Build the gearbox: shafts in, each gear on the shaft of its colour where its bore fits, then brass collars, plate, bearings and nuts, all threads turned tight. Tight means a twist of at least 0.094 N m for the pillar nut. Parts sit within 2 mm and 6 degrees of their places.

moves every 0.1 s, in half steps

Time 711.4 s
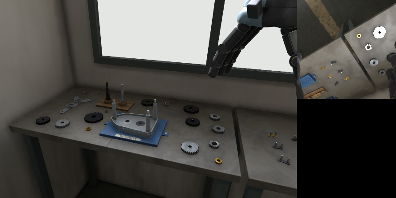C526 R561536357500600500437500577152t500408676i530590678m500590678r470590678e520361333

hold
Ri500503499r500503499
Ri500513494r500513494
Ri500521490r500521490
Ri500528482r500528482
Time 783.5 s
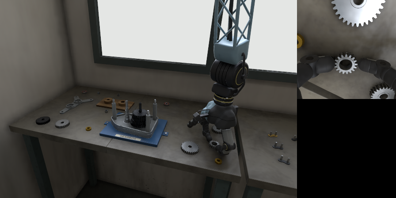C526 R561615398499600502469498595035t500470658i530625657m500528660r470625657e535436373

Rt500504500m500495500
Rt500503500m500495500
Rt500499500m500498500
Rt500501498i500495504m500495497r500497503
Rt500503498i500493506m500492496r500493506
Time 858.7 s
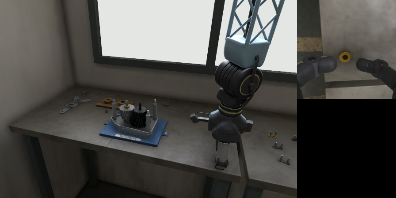C526 R558610377503599511529488595030t500473658i530622659m500526660r470623659e547427352

R504534501
R499520499
hold
R500500500
Rt500502500i500502498m500498500r500502498
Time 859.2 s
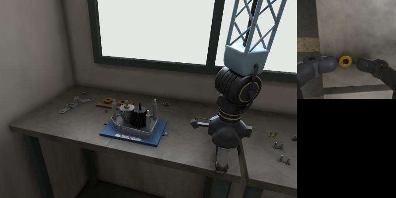C526 R559615377503599511529488595030t500473658i530622659m500526660r470623659e547432352

Rt500505500m500494500
hold
Rt500504500i500503497m500494499
Rt500503500m500494499
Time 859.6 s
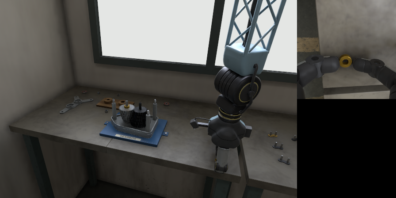C526 R559615377503599511529488595019t500477658i530621660m500520660r470622659e547432352

Rm500495500
Rt500503500m500495500
Rt500504500m500495500
Rt500500499m500498499r500502498
Rt500502498i500501499m500496497r500499500
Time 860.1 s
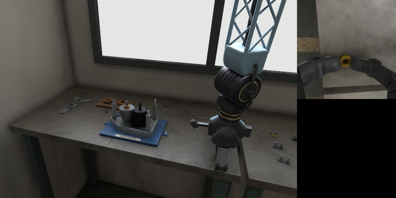C526 R559614377503599511529488595014t500479659i530621660m500516661r470622660e547431352

Ri500497502r500496503
Rt500504499i500495504m500495498r500495504
Rt500504499i500495504m500494498r500496503
Ri500497503r500497502
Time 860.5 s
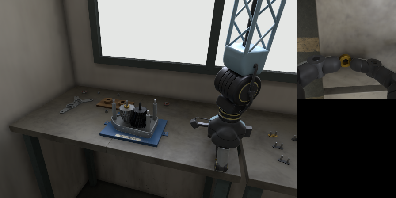C526 R559614377503599511529488595013t500479658i530613667m500516660r470613667e547431352

Ri500497502m500493497r500497502
hold
R499494501i500495503r500500499
R494482503
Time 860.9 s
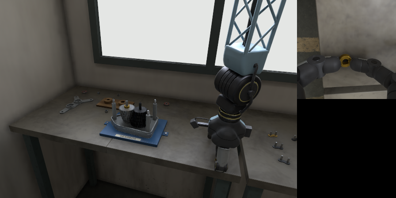C526 R559614377503599511529488595013t500479658i530610669m500515660r470606671e547431352

R486472509i500494503r500502499
R477470517t500504498i500495503
R462466527i500494503
R444458541i500494503
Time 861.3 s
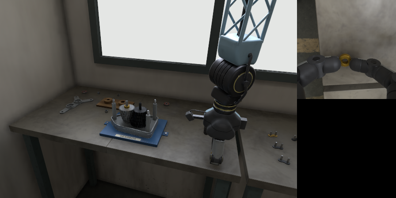C526 R554608380503599512529488595013t500479658i530603673m500515660r470606672e545425356

R429450551497500500500
R420448555i500496502
R420448555497500500500i500496502
R423448554497500500500e433446561
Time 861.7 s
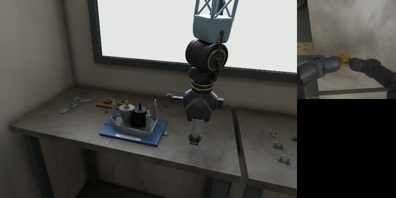C526 R541599390504599511529489595013t500479658i530598675m500515660r470607671e533414369

R422448556e429448560
R420448557497500503500
R420448555
R422448556496500502500
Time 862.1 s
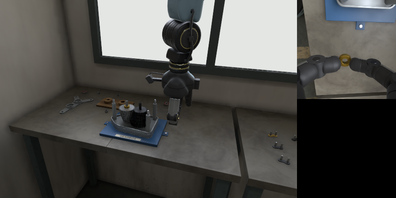C526 R523587402503600509529491595013t500479658i530596676m500515660r470607671e518404380

R420450555
R418454557
R418464558497500500500
R416472559
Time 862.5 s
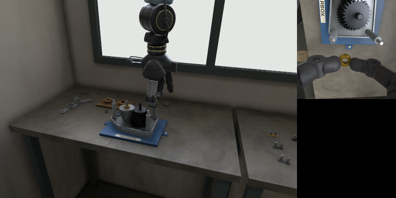C526 R506578414502600507529492595013t500479658i530596676m500515660r470607671e498395392

R425484556
R440494542499500501500
R466500526499500501500
R486502509
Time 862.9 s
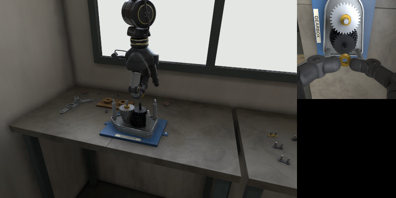C526 R494576422502600506529494595013t500479658i530596676m500515660r470607671e483393399

hold
hold
hold
hold
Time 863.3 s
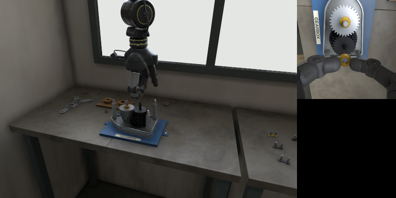C526 R493576423502600506529494595013t500479658i530596676m500515660r470607671e482393399

R501514501494500503500
R501530501490500505500
R501536501
R500530500
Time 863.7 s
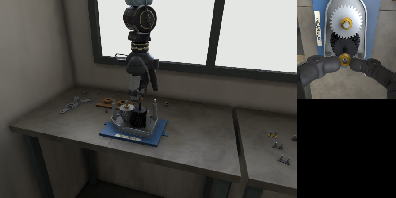C526 R493581423500600501529499596013t500479658i530596676m500515660r470607671e480398403

R501522499
R501518499
R500510500
R500504500
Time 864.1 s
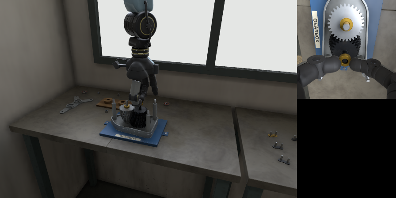C526 R493585423500600502529499596013t500479658i530596676m500515660r470607671e481402404

hold
hold
R500514500497500497500
R500526500494500497500
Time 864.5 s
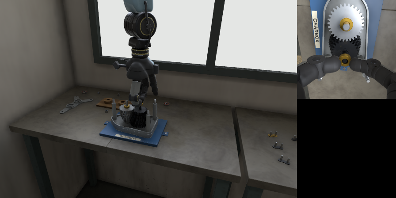C526 R494586423500600501529499596013t500479658i530596676m500515660r470607671e480403404

R499530501494500497500
R501524501497500497500
R501514499i500499500m500495498
hold
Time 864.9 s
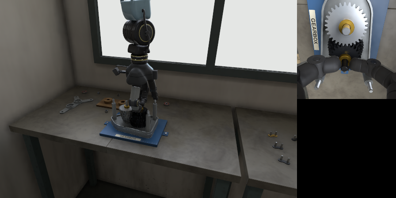C526 R493591423502600498529501596013t500479658i530595676m500515660r470607671e477408408

hold
Rt500503498m500496498
R500500500t500501499m500499499r500501500
Rt500499500m500501500
hold
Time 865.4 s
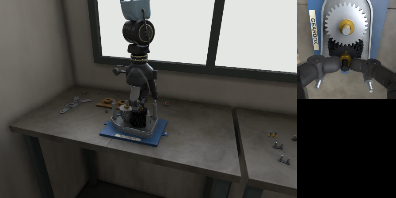C526 R493591423502600498529501596013t500479658i530595676m500515660r470607671e477408408

Rt500498500
Rt500498500m500502500r500499501
Rt500496500i500506498m500505500r500502499
Rt500494500i500517491m500508500r500510493
Rt500496500i500519489r500513490
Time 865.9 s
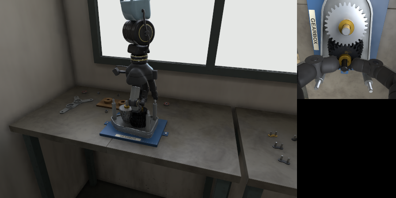C526 R493591423502600498529501596021t500475658i530601674m500519660r470609669e477408408

Rt500498500i500516490
Ri500514490r500509492
Rt500501500i500511491r500508493
R499496501t500501500m500501500r500508493
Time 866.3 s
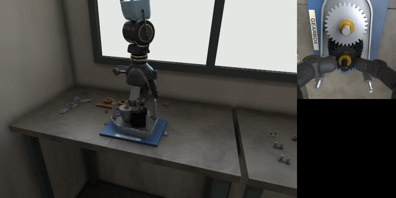C526 R493591423502600498529501596027t500473658i530620661m500524660r470618663e477408408

R490478505500496500500t500497500i500504496m500505500r500506494
R478460512500490500500t500493500i500505496m500508500r500505496
R455446529500478500500t500492500m500508500
R432448541501466501500r500503497
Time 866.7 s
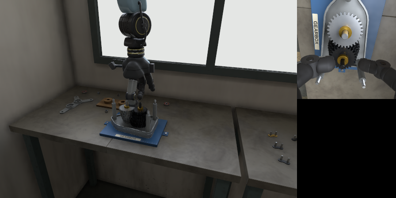C526 R489584426502600499522501598038t500469658i530623658m500530660r470622660e471402407

R417456552501458501500i500501499r500503497e415464507
R415472555503456500500r500503497e414480511
R412492558501456499500e420500516
R411512556501456501500r500505496e434518519
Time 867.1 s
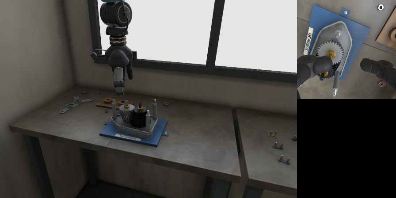C526 R472578437502600501492499600044t500466658i530625657m500532660r470622660e455397409

R412526555501456501500e440532521
R415534555501456501500r500503497
R415536555501456501500r500500499
R416538553501458501500
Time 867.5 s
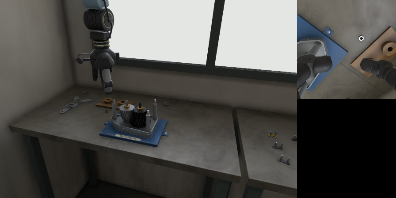C526 R454584448501600501461499592044t500465658i530624657m500532660r470625657e442404413

R415538555503458503500
R415540555503458503500r500501500
R416540553503456503500
R416538553503456503500
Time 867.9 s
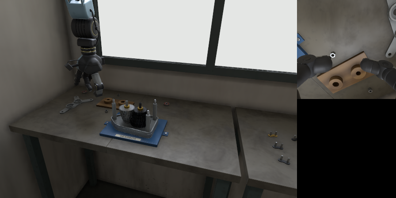C526 R436592459499600502435497576044t500465658i530624657m500532660r470626656e433414417

R416538553503456503500
R415538555501458501500
R418540555501458501500e455562508
R420538552503460503500e462560506
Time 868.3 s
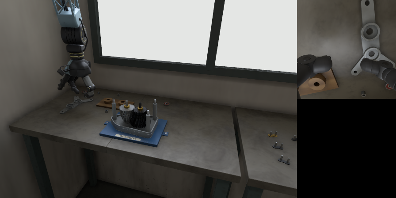C526 R419600470497600502415496553044t500465658i530624657m500532660r470625657e424426419

R435530541503466503500
R455520529501476501500
R477510514501488501500
hold
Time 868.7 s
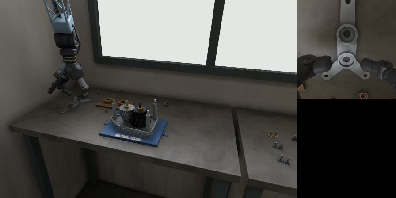C526 R409605476496600502407496537044t500465658i530624657m500532660r470625657e420435419

hold
R501498501
hold
hold
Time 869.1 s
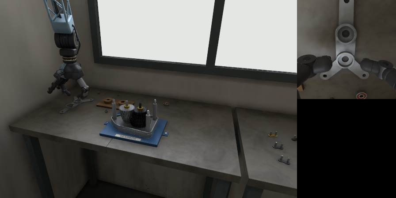C526 R408605477495600502407495537044t500465658i530624657m500532660r470625657e420435419

R500516497500498500500
R498534496500496500500
R497542497
R499536499
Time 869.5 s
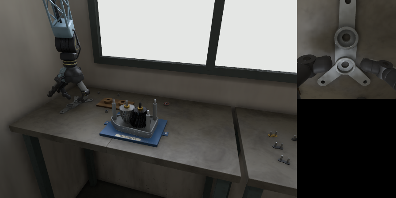C526 R408610476495600502407495535044t500465658i530624657m500532660r470625657e420440420

R499528499
R500526497
hold
R500506500
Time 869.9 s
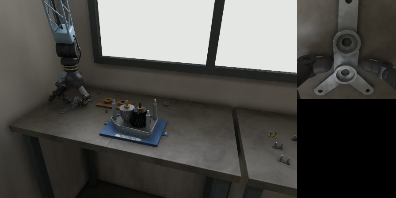C526 R408615476496600502407495535043t500466657i530624657m500532660r470625657e420444420

hold
Rt500504501m500497500
Rt500506501m500495500
hold
